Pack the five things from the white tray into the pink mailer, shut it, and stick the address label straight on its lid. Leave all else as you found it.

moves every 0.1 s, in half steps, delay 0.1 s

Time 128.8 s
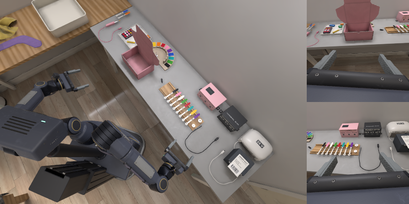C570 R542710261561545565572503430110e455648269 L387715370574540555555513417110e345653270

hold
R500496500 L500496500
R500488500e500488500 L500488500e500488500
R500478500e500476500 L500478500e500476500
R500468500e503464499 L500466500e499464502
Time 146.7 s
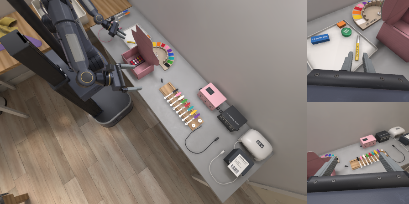C570 R481659340584545529531503405110e408597388 L440749487578562487484499401025e351657529

hold
hold
L501500498
hold
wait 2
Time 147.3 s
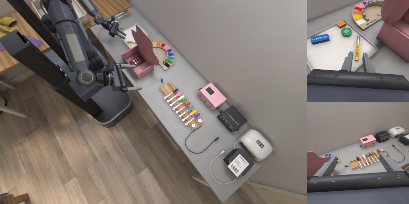C570 R481659340584545529531503405110e408597388 L440749487578562487484499401025e352657529

L509508496
L522520494
L535532492
L540538491
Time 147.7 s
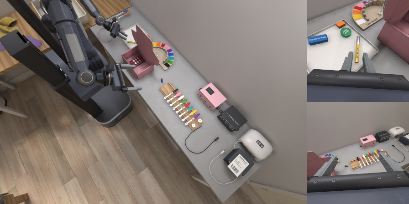C570 R481659340584545529531503405110e408597388 L443752486578562487484499401025e354659529

L537536492
L531530495
L524522495
L519520495503500499485
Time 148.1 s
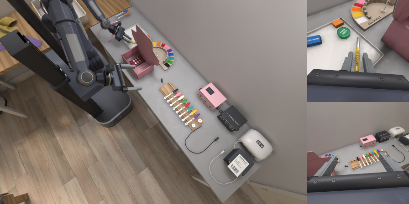C570 R481659340584545529531503405110e408597388 L452760485578562487484499401025e364668529

L514512496
L508506498
hold
hold
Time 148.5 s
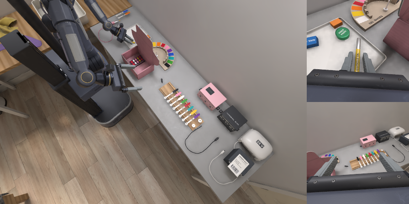C570 R481659340584545529531503405110e408597388 L454762485578562488484500401021e367670528

hold
L498498499498500499497
hold
hold
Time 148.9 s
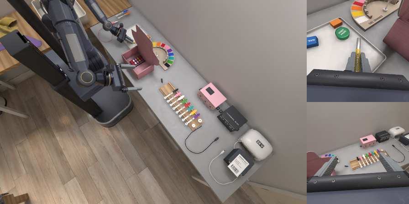C570 R481659340584545529531503405110e408597388 L454762485578561488484500401012e366670528

hold
L498468499e507458492
L496438495502498501500e506428485
L487422479501490503500e515408474
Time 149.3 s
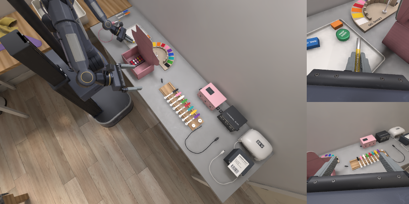C570 R481659340584545529531503405110e408596388 L454757485578561488484500401012e366668528

L477426461498480503500e528408463
L471426446499470506500e545406450
L472434437498466508500e560416438
L489450431498466508500e579438428
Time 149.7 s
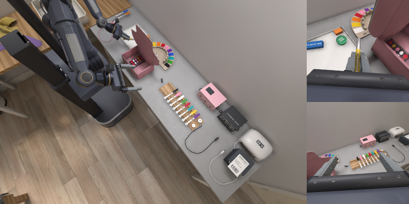C570 R481659340584545529531503405110e408597388 L449742476577564500501499400012e372649520

L512462428499464509500e594458418
L536478422499464509500e607480407
L553490417498464508500
L561496415498464508500
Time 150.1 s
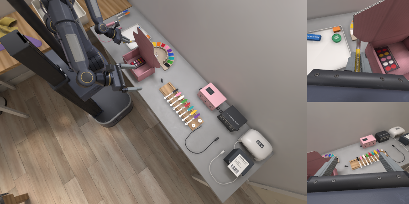C570 R481659340584545529531503405110e408596388 L453735461571569518526498403012e390639504

L563498416498466508500
L563500416499466506500
L560502421499468506500
L548516433499474506500
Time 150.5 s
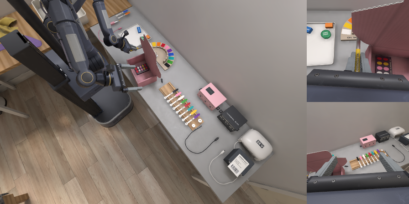C570 R481660340584545529531503405110e408596388 L469736441558573536553500415012e413644477

L535532456498482503500
L522554483499490502500
L513568501
L507574508
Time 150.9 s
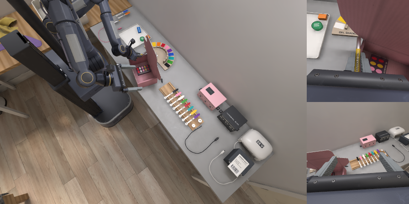C570 R481659340584545529531503405110e408596388 L475744436554573541561500420013e420653468

L504582509
L501588510
L498574511497498505508
L498542508
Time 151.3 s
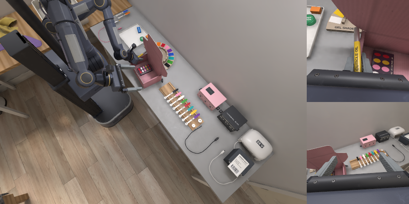C570 R481659340584545529531503405110e408596387 L476753436555574540559499419016e422659467

hold
hold
hold
hold
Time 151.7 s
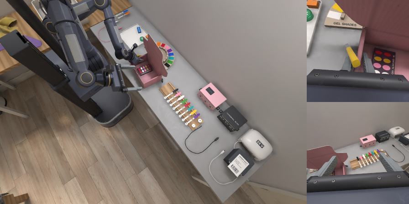C570 R481660340584545529531503405110e408596387 L475755436551578537559500420024e421660469

hold
hold
hold
hold
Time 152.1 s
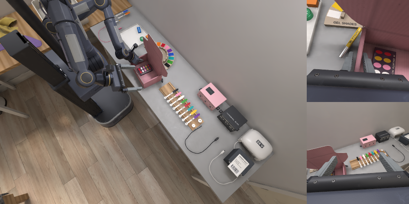C570 R481659340584545529531503405110e408596387 L475755435550578537559500420024e421660469

hold
hold
hold
hold
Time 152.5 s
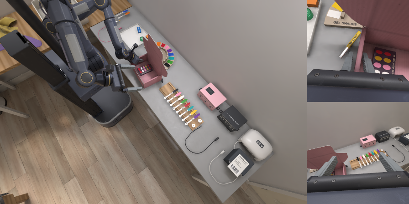C570 R481659340584545529531503405110e408596387 L475755435550578537559500420024e421660469

hold
hold
hold
hold
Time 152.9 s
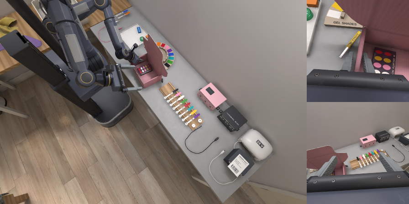C570 R481659340584545529531503405110e408596387 L475755435550578537559500420024e421660469

hold
hold
L501492510511498485500
L499462509512500484500
L499434506512500484500
